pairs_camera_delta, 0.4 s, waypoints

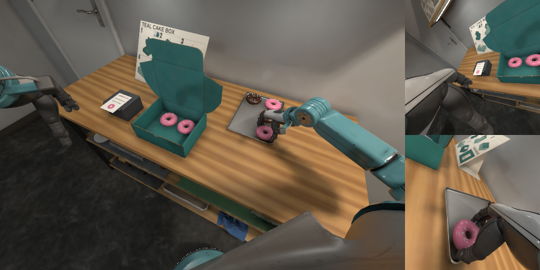R 266 -15 671, 0 63 77, -33 -73 60, 68, tips 15 5 124, 21 89 125, 4 87 125. L -301 -28 363, 0 63 77, 37 72 -59, 96, tips 15 12 123, 21 -106 124, 4 -106 125. Base. Camera 536, 0 -63 -77

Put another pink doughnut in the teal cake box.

R: position x=-1 y=-19 z=-23 rotation rx=+0.1 ry=+0.0 rz=+0.0 grip=-17 thumb thumb_x=+0 thumb_y=+9 thumb_z=+0 index index_x=+0 index_y=-7 index_z=+0 middle middle_x=+0 middle_y=-5 middle_z=+0 | L: position x=+0 y=+0 z=+0 | base forward=+0 left=+0 turn_left=+0.0
